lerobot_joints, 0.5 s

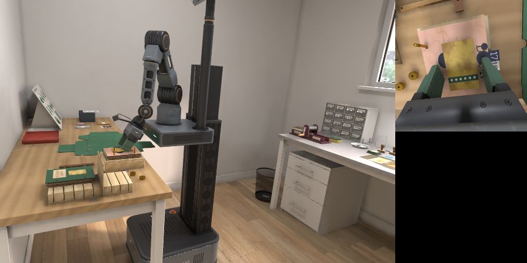R joints -44 27 142 -120 24 163, 351 186 89, 51 -1 -86, -1 -100 0, 69. Torso joints 551. Base. Camera 612 1355 460, -47 -85 -23, -88 47 8
{"j1.pos": -43.7, "j2.pos": 27.4, "j3.pos": 142.5, "j4.pos": -120.1, "j5.pos": 24.3, "j6.pos": 162.6, "grip.pos": 73, "t1.pos": 550.9, "forward.pos": 0.0, "left.pos": 0.0, "turn_left.pos": 0.0}

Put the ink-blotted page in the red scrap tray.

{"j1.pos": -43.8, "j2.pos": 28.0, "j3.pos": 142.3, "j4.pos": -121.0, "j5.pos": 24.5, "j6.pos": 163.5, "grip.pos": 48, "t1.pos": 550.9, "forward.pos": 0.0, "left.pos": 0.0, "turn_left.pos": 0.0}
